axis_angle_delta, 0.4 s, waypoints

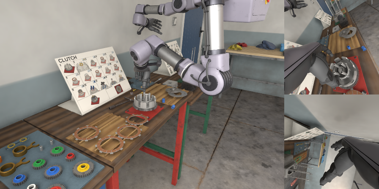R 643 -365 338, -59 -67 -45, 68 -71 16, 96, tips 15 -12 123, 26 105 124, 5 106 125, -16 106 122, -40 102 103. L 305 196 133, 0 1 -100, -55 83 1, 44, tips 15 -7 120, 24 -89 124, 5 -43 74, -11 -40 66, -27 -37 59. Base. Camera -277 896 492, 60 -69 -40, -75 -66 2

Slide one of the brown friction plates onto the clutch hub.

right position: 0.0 0.0 0.0; thumb: 0.0 0.0 0.0; index: 0.0 0.0 0.0
left position: 0.0 0.0 0.2; rotation: -0.52 0.82 -0.22 0.1; gripper: 2.1; thumb: 0.0 -1.7 -1.2; index: -0.1 1.6 -1.5; middle: 0.0 0.0 0.0; ring: 0.0 0.0 -0.1; little: 0.0 0.0 0.0
base: 0.0 0.0 0.0
